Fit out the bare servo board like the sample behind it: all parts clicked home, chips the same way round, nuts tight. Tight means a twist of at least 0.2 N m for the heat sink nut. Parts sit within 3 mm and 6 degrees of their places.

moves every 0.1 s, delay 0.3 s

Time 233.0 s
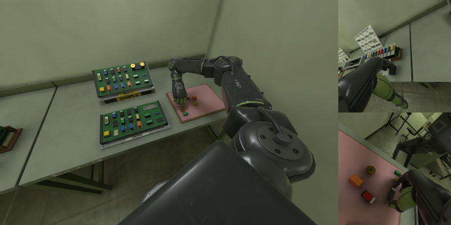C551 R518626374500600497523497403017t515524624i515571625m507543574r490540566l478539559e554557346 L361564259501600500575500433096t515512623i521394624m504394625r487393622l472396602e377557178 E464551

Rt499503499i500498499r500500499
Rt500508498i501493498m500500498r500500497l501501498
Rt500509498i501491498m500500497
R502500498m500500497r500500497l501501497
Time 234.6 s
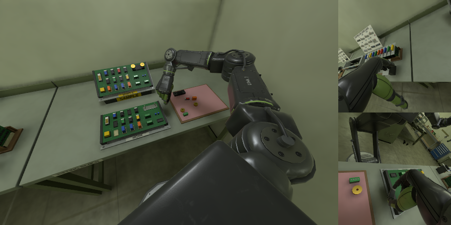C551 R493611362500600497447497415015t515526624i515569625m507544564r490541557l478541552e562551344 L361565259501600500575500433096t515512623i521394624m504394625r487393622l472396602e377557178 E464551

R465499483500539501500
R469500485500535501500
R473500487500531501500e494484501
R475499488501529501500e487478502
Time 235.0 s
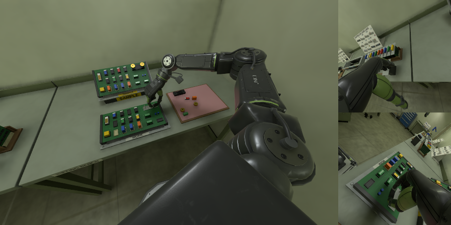C551 R477610355498600497408498460016t515526624i515568625m507545563r490542556l478542551e567548342 L361564259501600500575500433096t515512623i521394624m504394625r487393622l472396602e377557178 E464551

R478499488501526501500e483478502
R480500488500523500500e482486503
R481499490500522500500e482498504
R479499489500524500500e479508505
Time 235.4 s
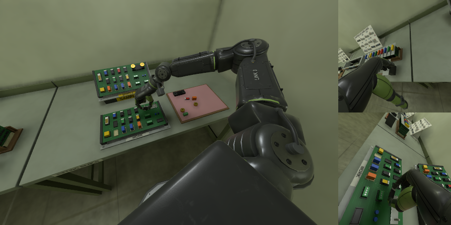C551 R464611350497600499400497507016t515526624i515568625m507545563r490543556l478542551e562540343 L361565259501600500575500433096t515512623i521394624m504394625r487393622l472396602e377557178 E464551

R475500488500527501500e475521507
R471498487500530501500e464523507
R465498485501534501500e448514505
R459501482501538500500e428507499
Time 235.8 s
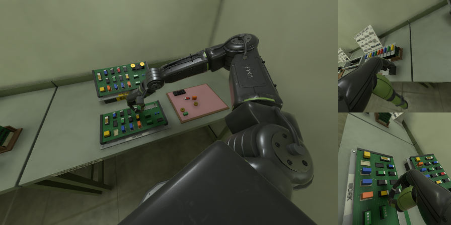C551 R455611345497600500407497538016t515526624i515568625m507545563r490543556l478542551e553543346 L361564259501600500575500433096t515512623i521394624m504394625r487393622l472396602e377557178 E464551

R455504480501539500500
R456509479501536500500
R469515484501526500500
R485519491500514500500
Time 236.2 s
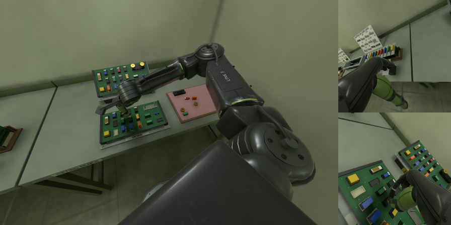C551 R438611338496600502441497580016t515526624i515568625m507545563r490543556l478542551e525547345 L361564259501600500575500433096t515512623i521394624m504394625r487393622l472396602e377557178 E464551

R497514498500506500500
hold
hold
hold
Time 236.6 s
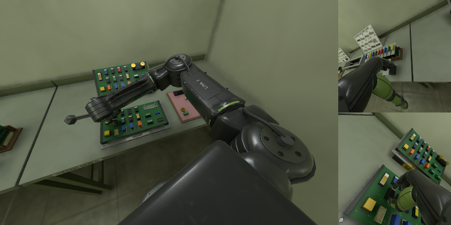C551 R429618334497600503463497593016t515526624i515568625m507545563r490543556l478542551e509553340 L361564259501600500575500433096t515512623i521394624m504394625r487393622l472396602e378557179 E464551

R500500499502501500500
R499501500504502499500
R500503500503502499500
R501504500
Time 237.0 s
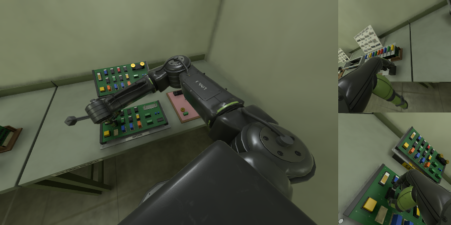C551 R429618334497600504464495593016t515526624i515568625m507545563r490543556l478542551e508553340 L361564259501600500575500433096t515512623i521394624m504394625r487393622l472396602e377557179 E464551

R502505500
R502505500e498499499
R501505499e498499499
R501506499
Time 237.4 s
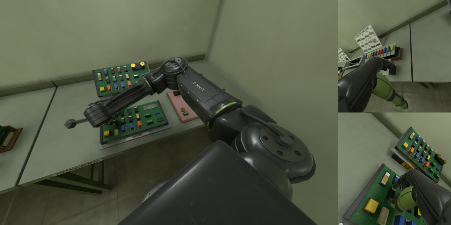C551 R428620334498600507466493594016t515526624i515568625m507545563r490543556l478542551e506555339 L361564259501600500575500433096t515512623i521394624m504394625r487393622l472396602e378557179 E464551

R501507500
R502506500
R502501500
R502497500
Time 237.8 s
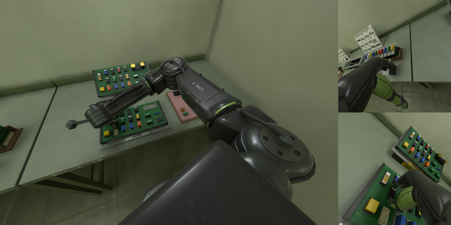C551 R428621335498600507466493594016t515526624i515569625m507545563r490543556l478542551e505554339 L361564259501600500575500433096t515512623i521394624m504394625r487393622l472396602e377557179 E464551

R501497499
R501497499
hold
hold
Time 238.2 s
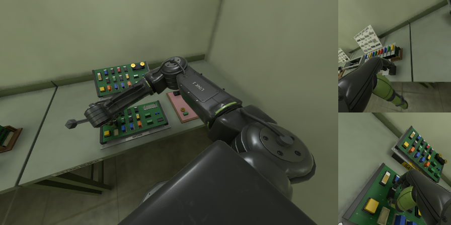C551 R428620334498600506466494594016t515526624i515568625m507545563r490543556l478542551e506554339 L361564259501600500575499433096t515512623i521394624m504394625r487393622l472396602e378557179 E464551

R501499499t499506499i501493498
Rt500502500i501498500
Rt500499500i500501500
R502496500t501497500i500503500
R502486500t501496500i500503500
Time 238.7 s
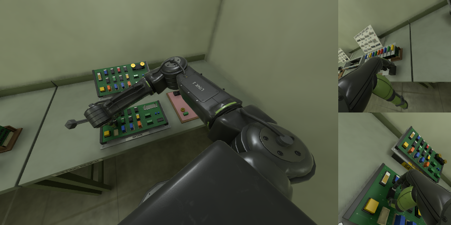C551 R428620334498600507466493594017t515526624i515570625m507545563r490543556l478542551e506554339 L361564259501600500575500433096t515512623i521394624m504394625r487393622l472396602e378557178 E464551

R507477503500498500500t500499500i500499500m500500501r500500501
R525477511500494500500t500499500i500499500m500499505r500498503l500500503
R543482520499490500500i500499500m500498507r500498506l501498505e553485519
R554489525499486500500i500501500m500499507r500499504l501497504e568485518
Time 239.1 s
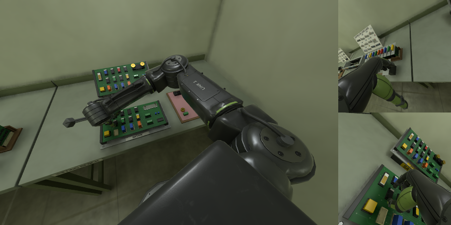C551 R431614335498600507463493593020t515523624i515571625m507545564r490542557l478542551e508551340 L361564259501600500575500433096t515512623i521394624m504394625r487393622l472396602e378557179 E464551

R558495526499483500500m500500506l501498504
R559499526499481499500m500500502r500500502l500499503
R558499526499481499500m499500502l500500502
R557499525498480499500r500500502l500500502
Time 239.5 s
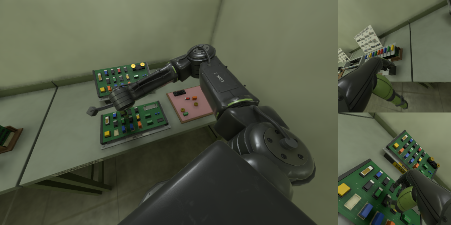C551 R451611344497600505447494584020t515523624i515572625m507543572r490541561l479539556e536547347 L361565259501600500575500433096t515512623i521394624m504394625r487393622l472396602e378557178 E464551

R556499525498479499500m500500502r500500502e574498478
R554499525499480500500t500499500r500500502e563498474
R551499524499481500500r500500502
R549499523500481499500
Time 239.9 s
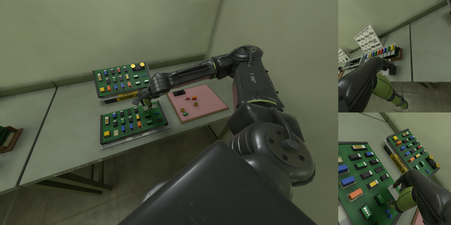C551 R475610355498600502423497564020t515523624i515572625m506543574r490540564l478539559e571546341 L361564259501600500575500433096t515512623i521394624m504394625r487393622l472396602e377557178 E464551

R548500522500481499500
R548499522500481499500
R550499523500481499500
R553499524500480499500
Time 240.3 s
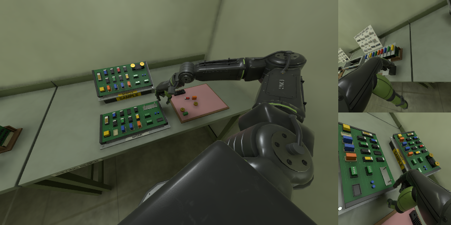C551 R497610366498600501409498540021t515522624i515572625m507543574r490540566l478539560e590548330 L361564259501600500575500433096t515512623i521394624m504394625r487393622l472396602e377557179 E464551

R556500525500480499500
R556502525500482498500
R554505524500484498500
R546510521500487499500e493498506
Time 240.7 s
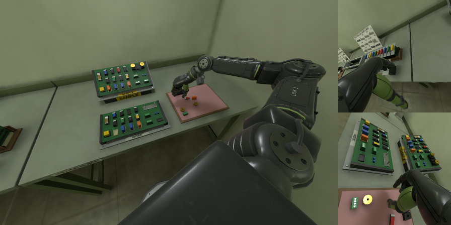C551 R524611378499600500400499510021t515522624i515572625m507543574r490540566l478539560e597551323 L361564259501600500575500433096t515512623i521394624m504394625r487393622l472396602e377557179 E464551

R529517513500491499500e493499508
R513518506500495499500e494501507
R504511502e496501504
hold
